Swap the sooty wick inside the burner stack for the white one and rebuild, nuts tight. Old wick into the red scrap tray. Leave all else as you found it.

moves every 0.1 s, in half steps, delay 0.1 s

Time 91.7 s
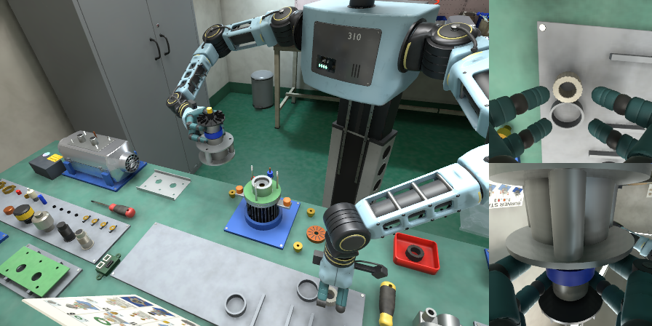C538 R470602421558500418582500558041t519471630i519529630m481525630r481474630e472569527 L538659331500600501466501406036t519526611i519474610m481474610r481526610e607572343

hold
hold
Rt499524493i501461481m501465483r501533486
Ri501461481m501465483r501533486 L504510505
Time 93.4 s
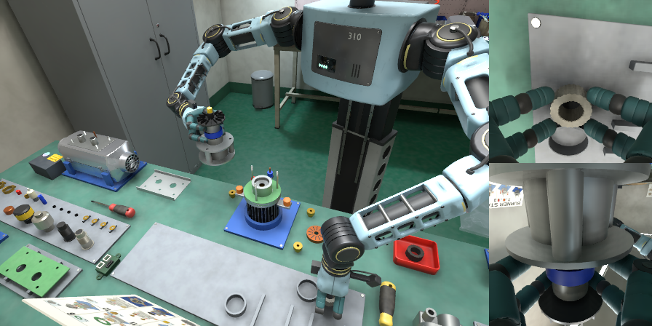C538 R470602421558500418582500558041t518471630i519528630m481525630r481474630e472569527 L538670332500600500467499406023t519520610i519480610m481480610r481519610e604576344

Lt500492493i500513489m500513489r500484488
Lt500487488i500521480m500521481r500477479
hold
Li500519483m500517485r500480482
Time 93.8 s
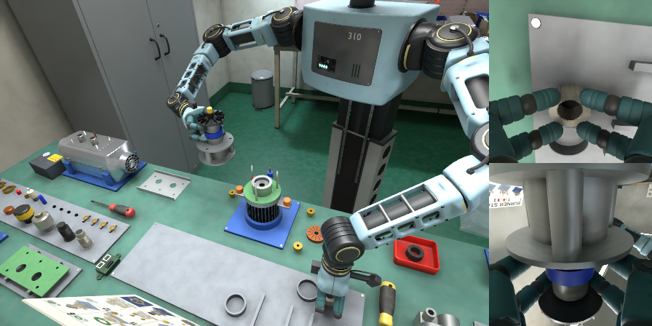C538 R470602421558500418582500558041t518471630i519528630m481525630r481474630e472569527 L538670332500600500467499406015t519515607i519484607m481485606r481514608e604576344

Lt500490492i500518485m500516486r500481483
hold
Lt500491493i500517486m500516487r500482484
Lm500515487
hold
L503484502m500515488r500482485
L503458502e505476491
L499432506502506501500
L493412517502514501500
L488410530500526500500
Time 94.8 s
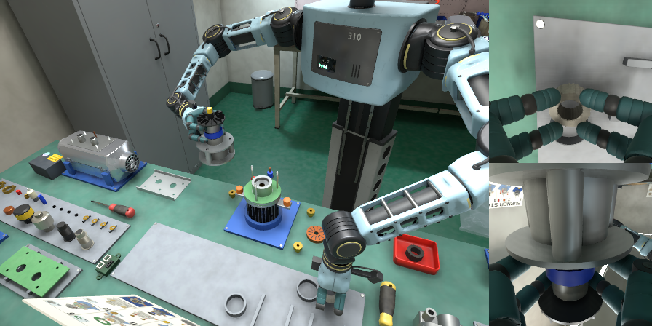C538 R470602421558500418582500558041t518471630i519528630m481525630r481474630e472569527 L538665333500600500466499406015t519515607i519484607m481485606r481514608e606573343

L481418542500536500500
L477430549501544498500
L474438554501546498500t500492494i500516487r500483485
L473440556501548498500
